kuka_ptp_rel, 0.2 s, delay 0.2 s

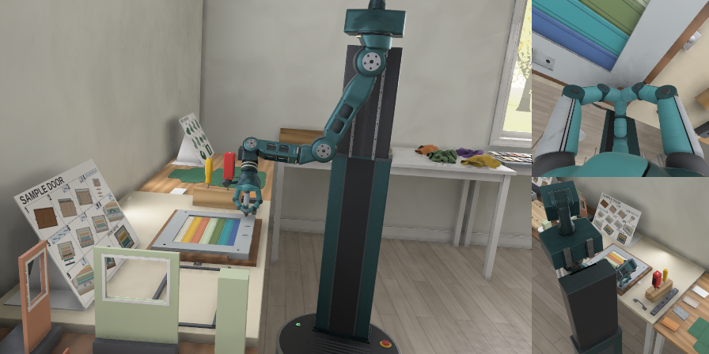R joints 78 16 77 40 -95 90, 229 -367 845, 0 0 -100, -97 -26 0, 0, tips 0 -6 136, 6 3 136, -6 3 137. Torso joints 778. Base. Camera 1743 135 1379, -93 -27 -24, -29 95 7

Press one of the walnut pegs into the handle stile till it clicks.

PTP_REL {A1 -0.07, A2 0.30, A3 -1.57, A4 -0.08, A5 0.96, A6 -0.73}
GRIP(15.5)
SET_middle({middle_x 0.4, middle_y 0.2, middle_z 0.9})
